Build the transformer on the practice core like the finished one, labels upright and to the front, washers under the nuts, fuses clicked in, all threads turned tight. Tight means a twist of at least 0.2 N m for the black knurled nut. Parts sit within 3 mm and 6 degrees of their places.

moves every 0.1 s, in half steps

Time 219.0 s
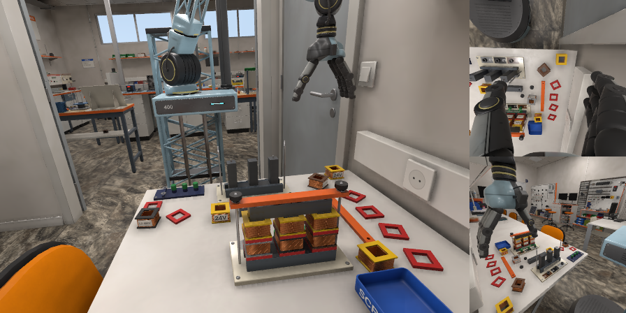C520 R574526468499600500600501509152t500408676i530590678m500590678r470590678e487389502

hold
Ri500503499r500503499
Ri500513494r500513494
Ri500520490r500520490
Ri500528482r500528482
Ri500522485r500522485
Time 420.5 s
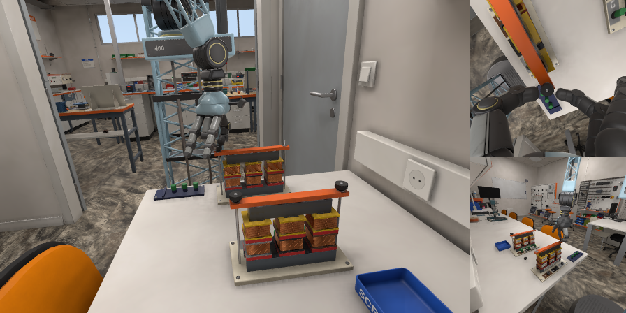C520 R482560441500600497470497405028t500473658i530624657m500524660r470624657e437386426

R502498499498398501500
R500500500498394501500e571472519
R502500499500390500500e578472522
R503500501501386502500
R500498500498384501500e579478526
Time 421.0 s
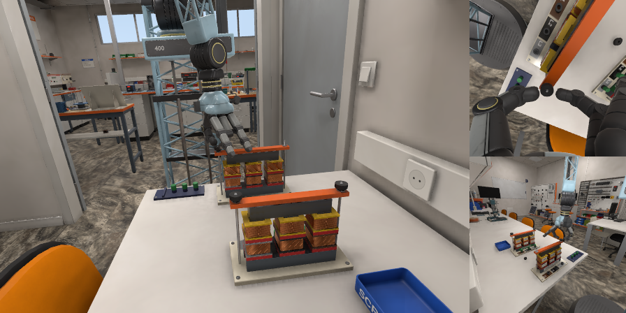C520 R483560441502600498566497425028t500473658i530624657m500524660r470624657e456379431

R501500502498384501500e565486523
R498500501498384501500
R500500500498384501500
R501500502498384501500
R501500502501384502500
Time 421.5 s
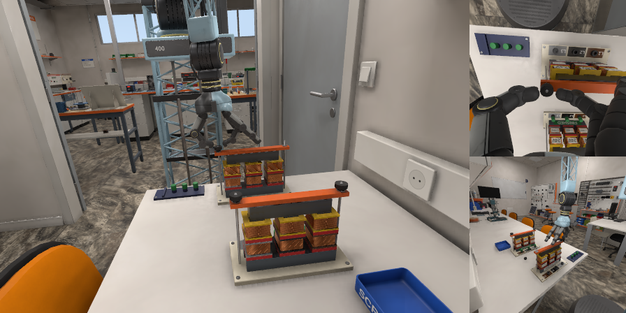C520 R483560441503600500597497523028t500473658i530624657m500524660r470624657e470376436

R500500500499384503500
R500500500498384501500
R500500500500384500500
R498500501500384500500
R500500500498384501500
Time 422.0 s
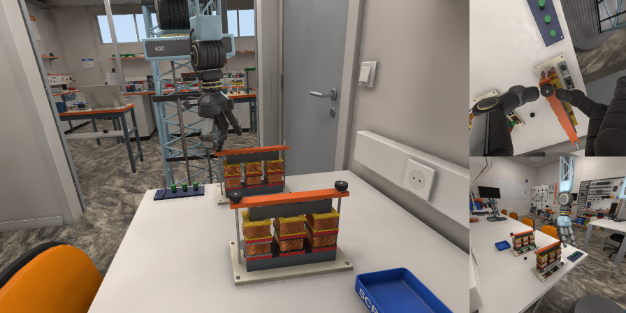C520 R482560441501600503524497597028t500473658i530624657m500524660r470624657e479375440

R500500500498398501500
R500498500498442501500
hold
R498500501500500500500
hold
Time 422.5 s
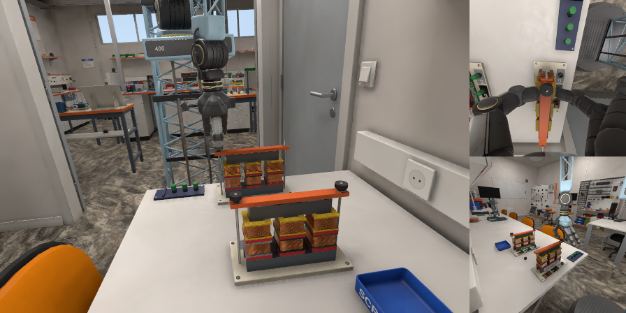C520 R482560441500600502487498599028t500473658i530624657m500524660r470624657e483375442

hold
R500500500500504500500t500502500m500497500
R500500500500508500500t500506500m500494500
R500500500500524500500t500509500m500490500
R500500500500544500500t500509500m500495499
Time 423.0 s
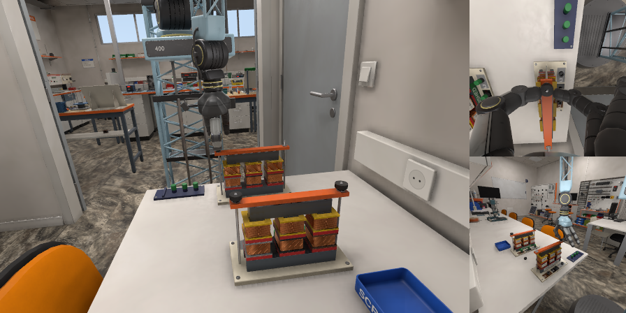C520 R482560441500600502500498600017t500478658i530624657m500518661r470624657e483375441

R500500500500574500500t500498500m500494500
R500500500502602499500t500499499m500496498
R501502502502616499500t500502497i500495504m500492495r500495504
R501500497500618500500t500506496i500493506m500489494r500493506e467502484
R501500497500618500500t500507496i500493506m500489494r500493506
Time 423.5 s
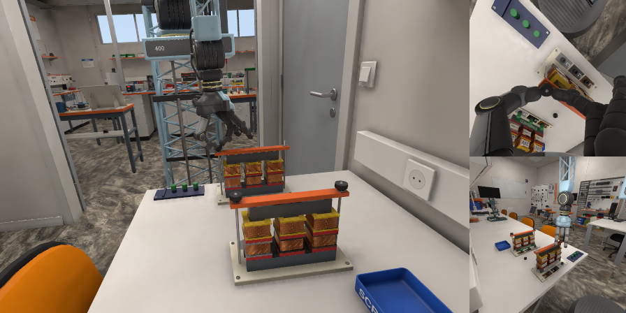C520 R483560441502600501578498563017t500477658i530620661m500517660r470620661e478375439

R499500498500628500500t500508496i500492506m500488494r500492506
R499500498502628499500i500492506r500492506
R499500498501620497500i500492506r500492506
R499500498501618497500i500492505r500492505
R497500499500616500500i500492505r500492505
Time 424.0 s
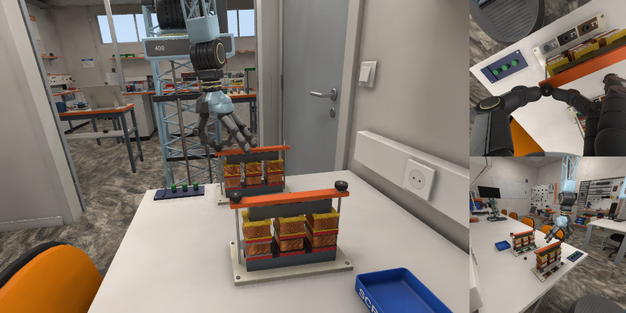C520 R483560441503600498588497453017t500477658i530608670m500517661r470608670e467377435

R497500499500616500500i500493504r500493504
R497500499502616499500i500492504r500493504
R497500499501616497500e420522475
R498500501500616500500i500494503r500495502e411528474
R498500501500612500500i500494503m500487494
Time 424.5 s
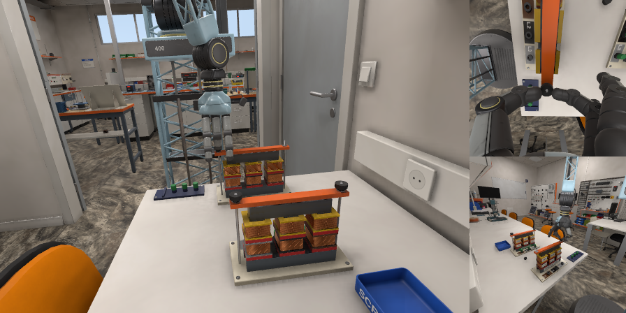C520 R482561440499600497500497400017t500477658i530599675m500517661r470599675e450381429

R498500501501608497500r500497501
R498500501501602497500r500496502
R498500501500600500500e433532483
R499500503500596500500
R501500502499594498500
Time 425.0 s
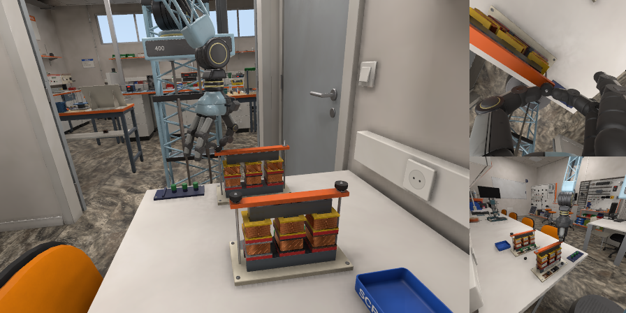C520 R482561441498600498420497440017t500477658i530595676m500517661r470595676e432389424

R501500502499594498500
R501500502502594499500e449530494
R501500502502594499500
R500500500500592500500e455530495
R501500502500590500500
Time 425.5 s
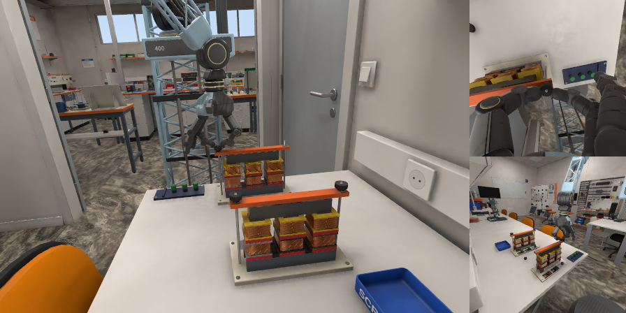C520 R482561441497600501403497523017t500477658i530595677m500517661r470595677e419397422

R500500500499590498500
R500500500499590498500e456532499
R500500500500590500500
R502500499500590500500
R502500499500590500500e460532501
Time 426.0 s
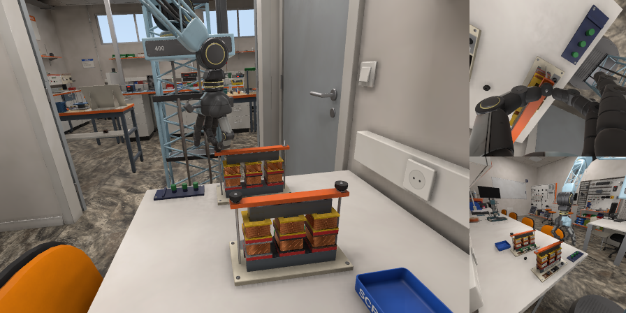C520 R482561441499600502451498587017t500477658i530595677m500517661r470595677e409405422

R500500500500588500500
R500500500499586498500
R500500500499586498500e459534504
R500500500500586500500
R499500498502586499500
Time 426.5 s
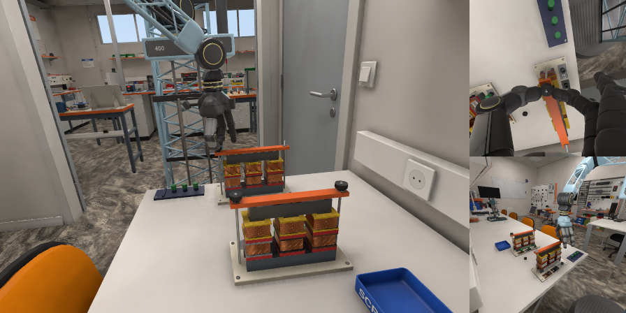C520 R483561441501600502529497596017t500477658i530595677m500517661r470595677e399414423

R499500498500586500500e463536506
R499500498500578500500
R500500500500548500500
R500500500500518500500
hold
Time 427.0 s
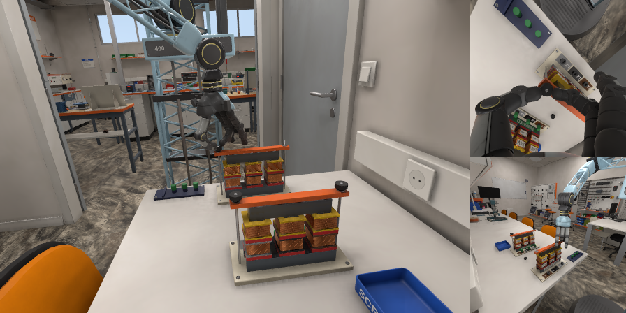C520 R483561441502600502569497573017t500477658i530595677m500517661r470595677e392420424

hold
R498500501500496500500t500506497m500490495
R498500501500492500500t500502499m500497498
R498500501500478500500t500499500m500501500
R498500501500460500500
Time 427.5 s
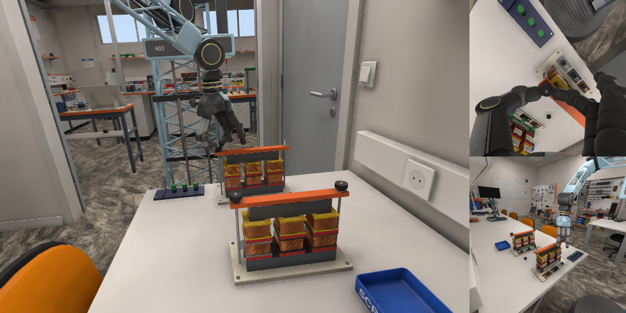C520 R483561441502600502560497580017t500477658i530595677m500517661r470595677e393419423

R500500500500438500500t500498500e524476496
R500500500500422500500t500497500i500509496m500504500r500509496
R500500500500416500500t500495500i500517491m500507500r500517491
R499498498500414500500t500497499i500521487m500506499r500517490
R500498500500412500500i500518487r500515490e537468497
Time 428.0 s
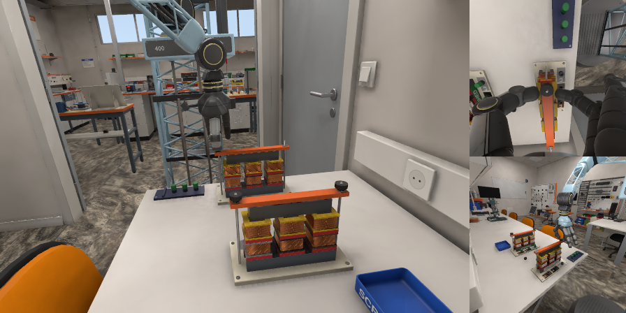C520 R483561441500600503491497600027t500473658i530612667m500523661r470610668e402411422

R497500499500412500500i500512491r500513490
R498500501500412500500t500501500i500509492r500512491
R500500500500412500500i500506495r500508493
R501500502500412500500r500505496
R499500498500412500500e534474501
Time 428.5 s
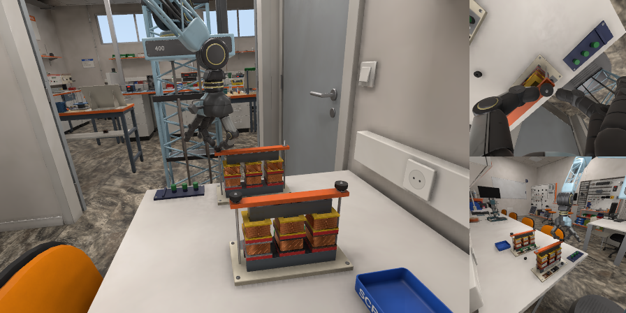C520 R482561441498600502421498561027t500474658i530624657m500524660r470624657e412402422

R499498498500412500500
R499498498500410500500
R500498500500408500500
R500500500500408500500
R499500498500408500500e539476504
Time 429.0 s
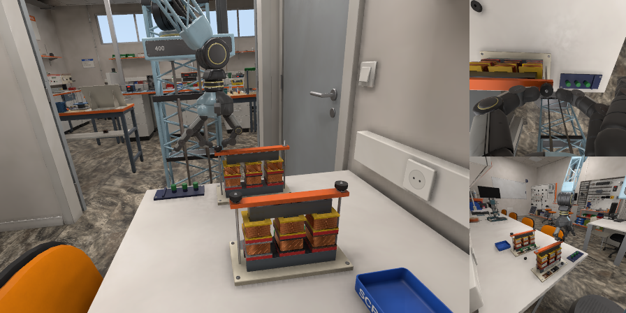C520 R482561441498600500402498481027t500474658i530624657m500524660r470625657e423395423

R500500500500406500500
R500500500500404500500
R500500500500404500500
R502498499500420500500
R500498500500456500500
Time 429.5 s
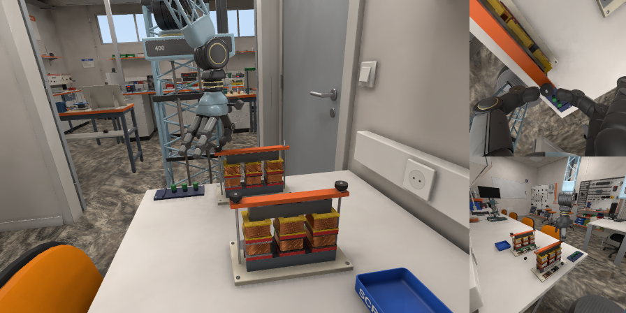C520 R482561441499600498445498417027t500474658i530624657m500524660r470625657e435387425

hold
hold
hold
R500500500500504500500t500502500m500497500
R500500500500508500500t500506500m500494500e489508498
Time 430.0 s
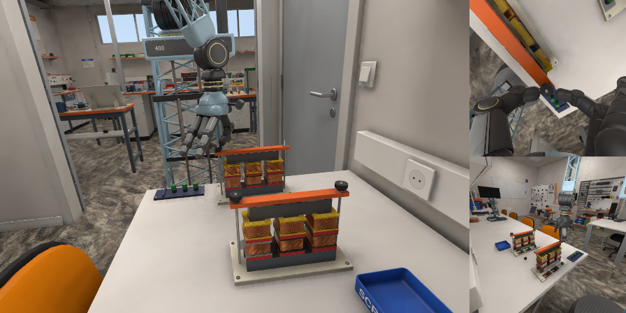C520 R482561440499600498445498416025t500475658i530624657m500523660r470625657e436387425

R500500500500522500500t500509500m500490500
R498500501500542500500t500505500m500495500
R500500500500568500500t500498500m500495500
R500502500500588500500t500500499m500497498e452532490
R498502501500594500500t500503497i500495504m500493496r500497503
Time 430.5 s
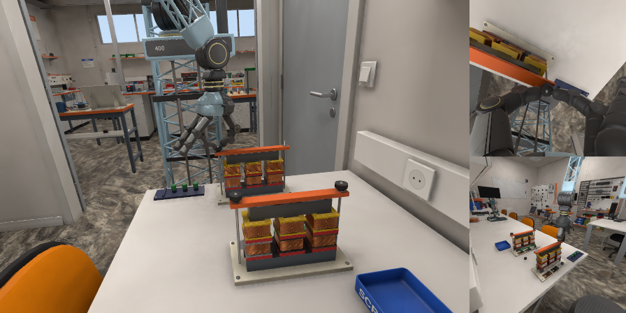C520 R482561441498600499409498458017t500477658i530624657m500517661r470625657e428391424

R499500503500594500500t500506496i500493506m500489493r500493506
R501500502500594500500t500507496i500493506m500489494r500491508e452532494
R500500500500592500500t500508497i500492506m500488495r500492507
R500500500500590500500t500507497i500492506r500492506e453532496
R500500500500590500500i500492506r500492506
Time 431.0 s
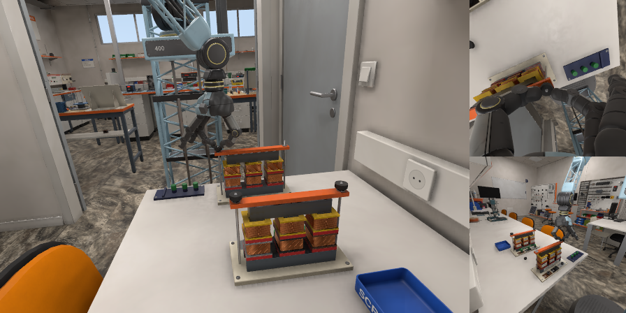C520 R482561441497600501409497541015t500478658i530613666m500516660r470613667e416399422

R500502500500590500500i500492505r500494504
R500502500500590500500i500492505r500495503e458532500
R500502500500588500500i500492505r500498502
R500502500499586498500i500492505r500496502
R498502501500586500500i500493504m500489494r500495503e460534501
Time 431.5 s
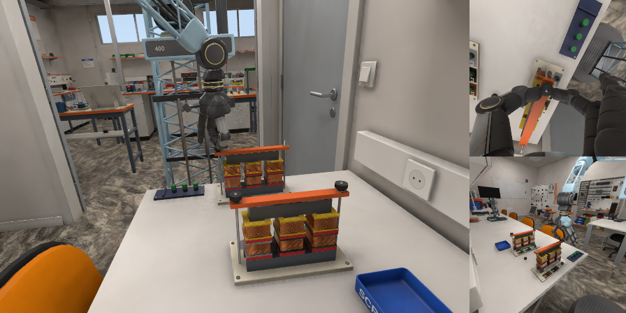C520 R483561441499600502468498595015t500478658i530602674m500516660r470606671e406407422

R498502501500586500500
R497502499500586500500r500495502
R497502499500586500500e457536505
R497502499500588500500
R496502501500586500500i500499500r500495502
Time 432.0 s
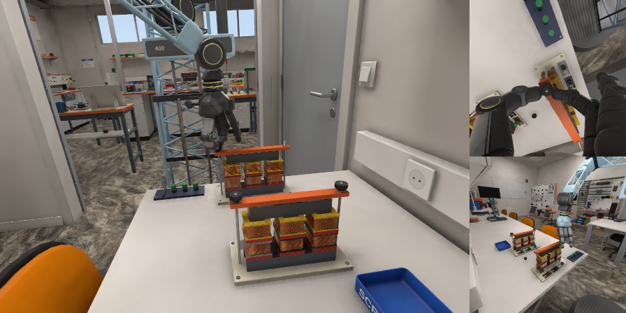C520 R483561441501600502546498589015t500478658i530598675m500516660r470600674e396416423

R496502501500558500500
hold
R497502502500504500500i500497501r500497501
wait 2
R497500502t500506497m500490495
Rt500503499i500501500m500496498
Rt500499500m500501500
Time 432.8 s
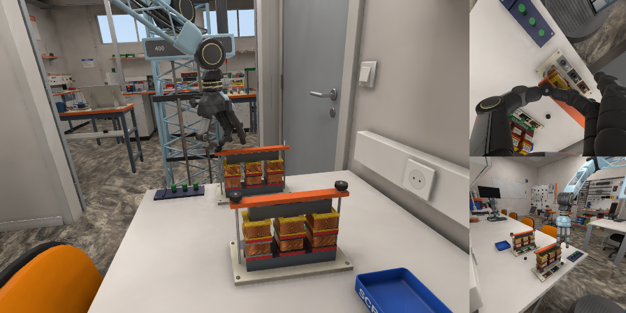C520 R483561441502600502562497579015t500478658i530595676m500516660r470594676e393419423

hold
R497500502
Rt500497500i500506497m500504500r500508497
Rt500495500i500516491m500507500r500516492
R500492500t500496500i500521487r500517491e492498503
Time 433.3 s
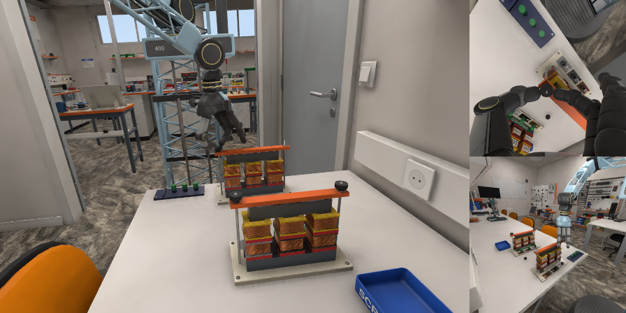C520 R483561442502600502561497579023t500475658i530605671m500521660r470604672e393419424

R499478498500498500500t500498500i500519487r500516490
R504464488500490500500i500514490r500516489
R517454461500478500500i500509493r500513490
R532460434502466499500
R550480410502454499500i500502498e538488488
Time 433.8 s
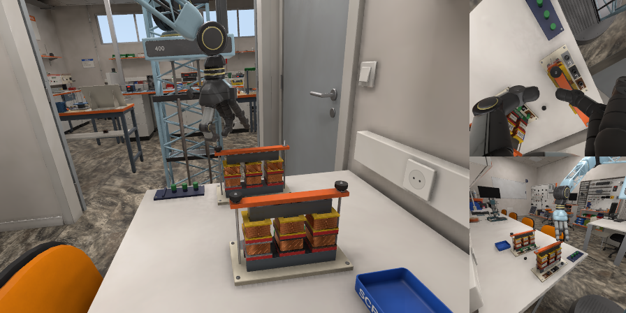C520 R487551431502600503545497589027t500473658i530624658m500524661r470623658e395410425

R566502401502446499500i500501499r500502498e553520475
R581520406500440500500e571542466
R593532416500434500500i500503497e579554463
R600544431499432498500
R604554443499432498500
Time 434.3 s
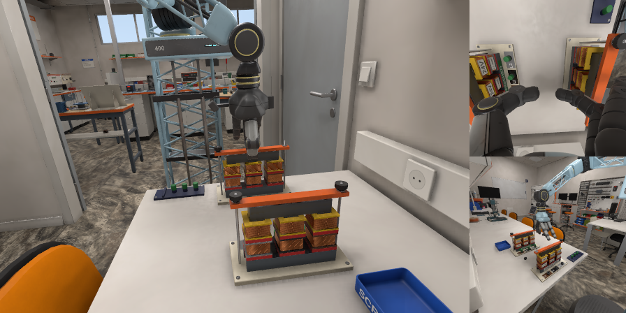C520 R510559409500600505488495599027t500473658i530622659m500524661r470625657e413422417

R604562457499432498500
R602570468497432499500
R598582481497434499500
R586590491497438499500e596586492
R568598499497446499500e580588500
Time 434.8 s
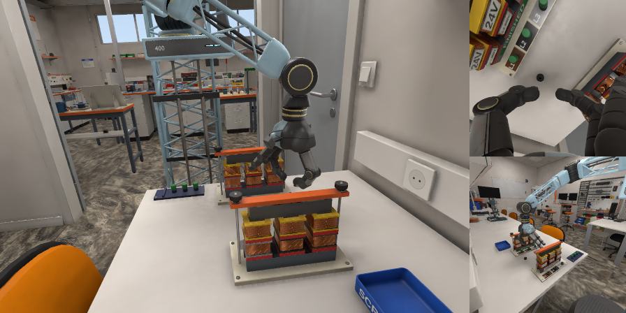C520 R535580403496600505435494575027t500473658i530622659m500524661r470625657e441442412

R544594501497458499500
R524576503499472498500
R508550502499482498500
R501522502
R498506501
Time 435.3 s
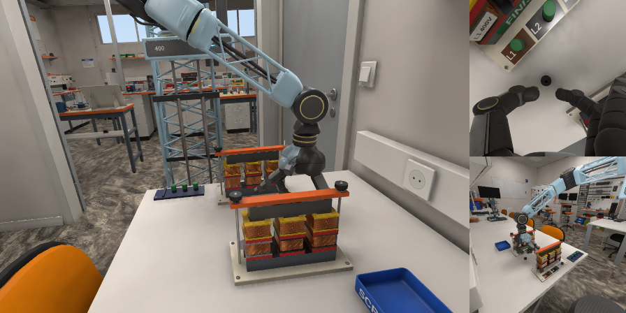C520 R540594403496600504421495561027t500473658i530622659m500524661r470625657e451456413

hold
hold
R500518500
R500538500498502501500
R501544502
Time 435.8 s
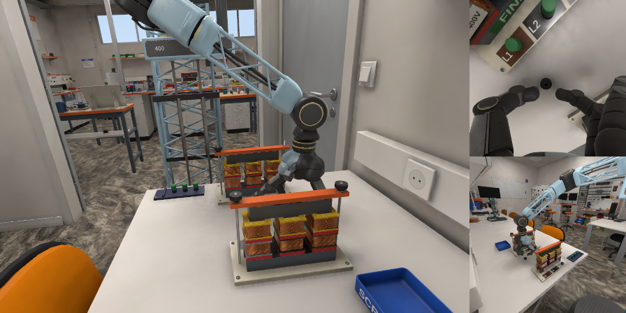C520 R540599403496600503422495562027t500473658i530622659m500524661r470625657e452458414

R502534499
R500524500
R499518498
R500510500
hold
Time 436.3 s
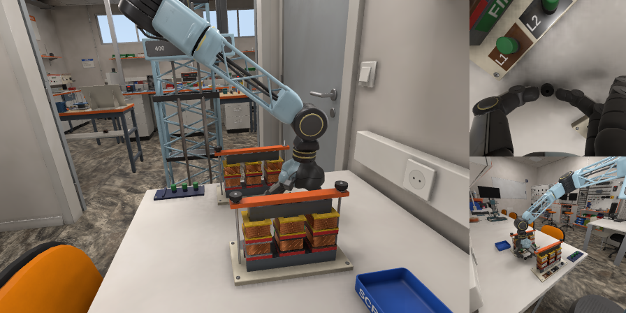C520 R540604403496600503422495562027t500473658i530622659m500524661r470625657e454463414

R498500501
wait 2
R500500500
Rt500502500i500503498m500498500
Rt500506500m500494500
Rt500509500
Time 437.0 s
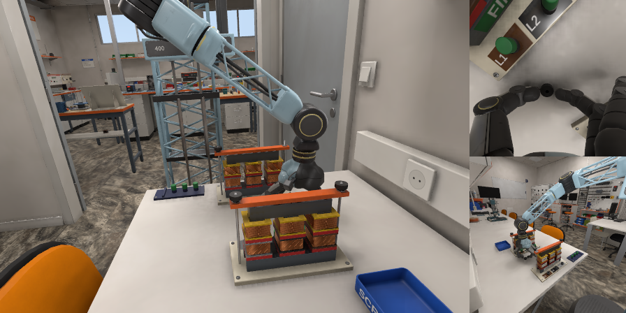C520 R540604403496600503422495562024t500475658i530623658m500522661r470625657e454463414

Rt500506500m500494500
Rm500494500
Rt500498499m500496498r500499501
Rt500501497i500495504m500492495r500495504
Rt500504496i500493506m500490493r500493506
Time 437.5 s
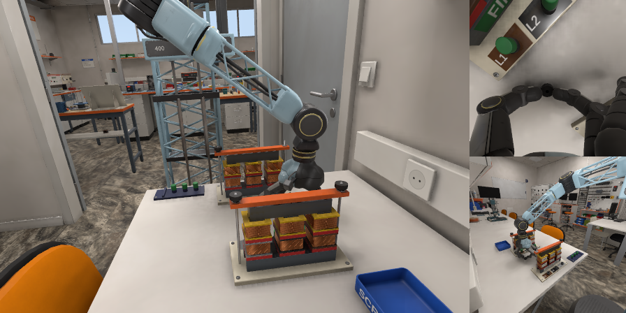C520 R540604403496600503422495562017t500478658i530624657m500518661r470624658e454463414

R500498500i500493506r500493506
R500484500t500507497i500492506m500490496r500492506
R499466506500496500500i500492506r500492506
R499442523500476500500i500492506r500492506
R497422546500454500500i500492505m500490495r500492505
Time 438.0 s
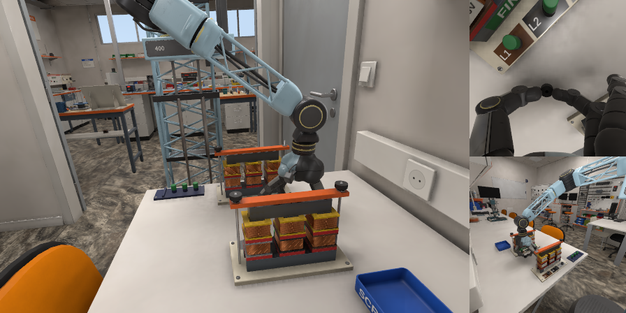C520 R540598405496600502418495557017t500477658i530612667m500518661r470612667e452457413

R497408566500432500500i500492505r500492505
R496402576500418500500i500492505r500492505e487420495
R496402578501410502500i500492505r500492505
R496406578501408502500i500492504
R495408581501408502500
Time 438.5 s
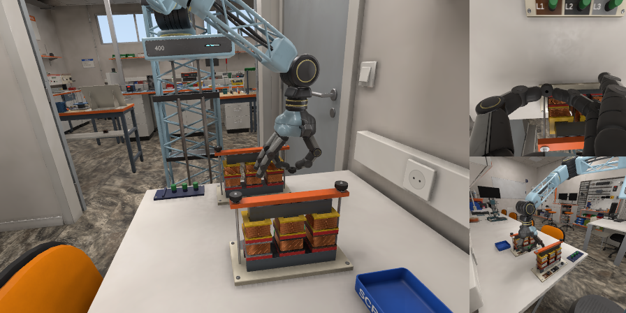C520 R539573424495600498401495487017t500478658i530600674m500518661r470600674e450435413

R496406583503410501500e498422508
R495408581503416501500i500497501e498426511
R495418577501426502500e501434512
R495440564501446502500e504454509
R497464546502468503500
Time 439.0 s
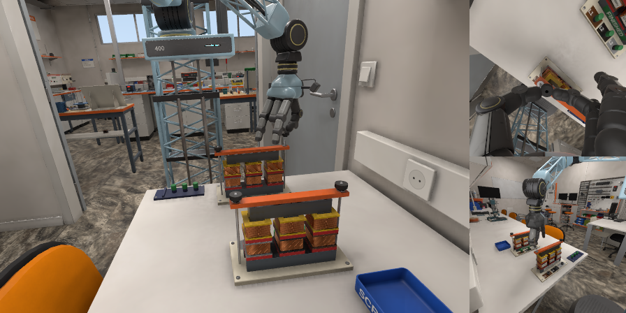C520 R538551444498600495433494426017t500478658i530595676m500518661r470599675e450416415

R499486523504486502500
R500498507503496501500
R500500500
hold
R500502500
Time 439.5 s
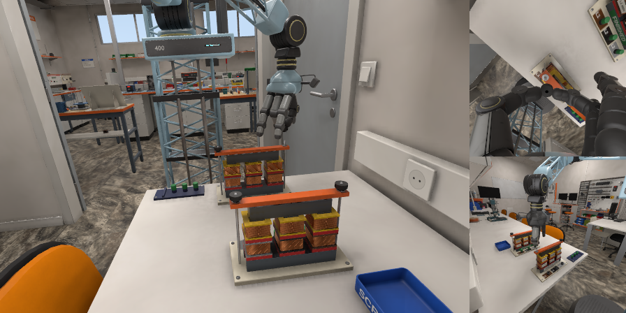C520 R538549447497600496438495421017t500478658i530595676m500518661r470599675e450415416

R503516498504502499500
R505528497506502498500
R503530498505500497500
R502524499
R500516500
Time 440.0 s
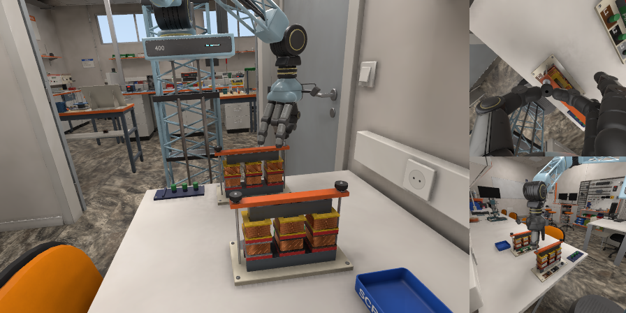C520 R538555447499600499438498421017t500478658i530595676m500518661r470599675e450420415

R500510500
R498506501
R497506502
R498508501
R500512500
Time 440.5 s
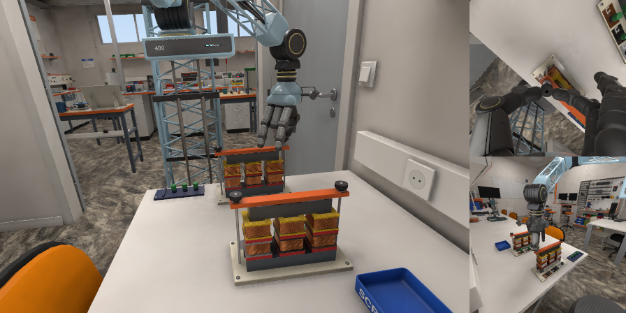C520 R538558447499600499438498421017t500478658i530595676m500518661r470599675e451422414

R500512500
R500512500
R500510500
R500508500
hold
hold
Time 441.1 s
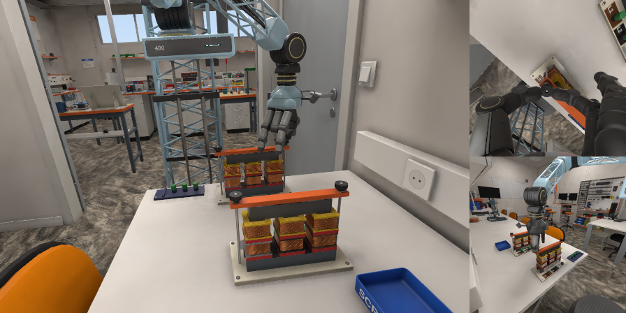C520 R538560447499600499438498421017t500478658i530595676m500518661r470599675e451423414

R500502500500520500500e497510499
R500502500500542500500
R500502500500564500500
R498502501500580500500e491516497
R497502499500586500500
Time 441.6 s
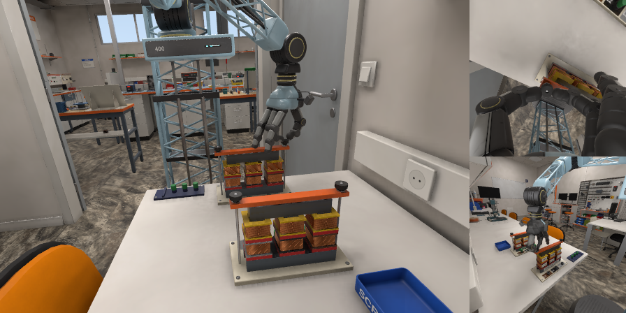C520 R538560447498600500411498454017t500478658i530595676m500518661r470599675e450426414

R497502499500586500500
R498502501500586500500e488518496
R498502501501586502500
R498502501500586500500
R498502501500586500500e483516497
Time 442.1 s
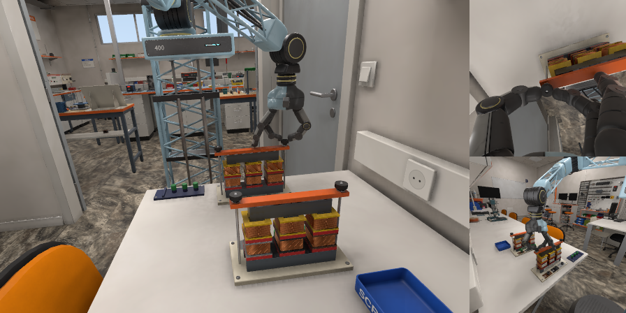C520 R538560447499600501405499531017t500478658i530595676m500518661r470599675e447429413

R498502501500586500500
R498502501500584500500
R498502501500584500500e490518500
R500502500500584500500
R500502500502584499500e484524499
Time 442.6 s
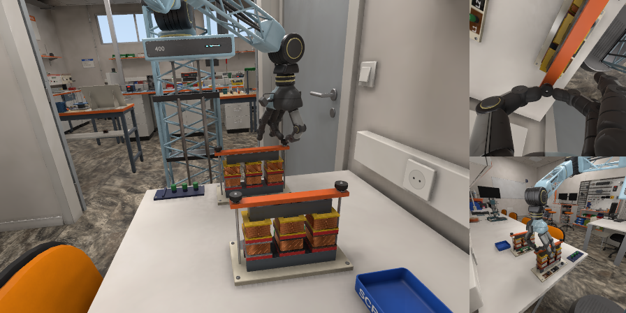C520 R538560448500600502454499589017t500478658i530595676m500518661r470599675e443433413

R500502500500582500500
R500502500500582500500
R500502500500582500500e487524499
R500502500502582499500
R500502500502582499500
